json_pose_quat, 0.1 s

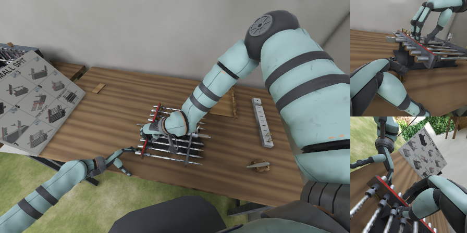R 418 -3 105, 17 13 -98, 47 86 20, 16, tips 13 25 104, 18 54 105, 4 53 106. L 364 79 26, -35 -74 -57, -90 43 0, 81, tips 13 10 103, 18 -89 104, 3 -89 105. Base. Camera 110 -19 613, 60 -17 -78, -25 -97 2
{"right": {"position": [0.418, -0.003, 0.105], "rotation": [0.064, 0.252, 0.962, 0.086], "gripper": 0.016, "thumb": [0.013, 0.025, 0.104], "index": [0.018, 0.054, 0.105], "middle": [0.004, 0.053, 0.106]}, "left": {"position": [0.364, 0.079, 0.026], "rotation": [0.393, 0.473, -0.748, 0.249], "gripper": 0.081, "thumb": [0.013, 0.010, 0.103], "index": [0.018, -0.089, 0.104], "middle": [0.003, -0.089, 0.105]}, "base": [0.000, 0.000, 0.000]}

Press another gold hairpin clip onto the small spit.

{"right": {"gripper": 0.017, "middle": [0.004, 0.054, 0.106]}, "left": {"position": [0.364, 0.079, 0.021], "rotation": [0.390, 0.472, -0.750, 0.249], "middle": [0.004, -0.089, 0.105]}}
